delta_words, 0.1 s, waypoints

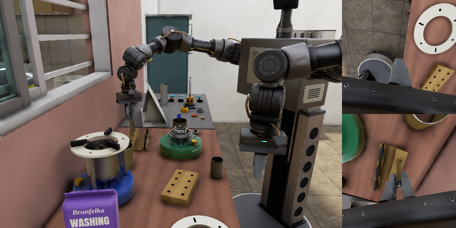R -196 379 1104, 0 100 0, -86 0 -51, 12. L 235 361 578, 0 100 0, -98 0 19, 0. Base. Camera 542, 0 31 95, 100 0 0

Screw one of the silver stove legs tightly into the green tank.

R right 70 up 40 ccw 19 close 3 L down 1 cw 1 B500500501
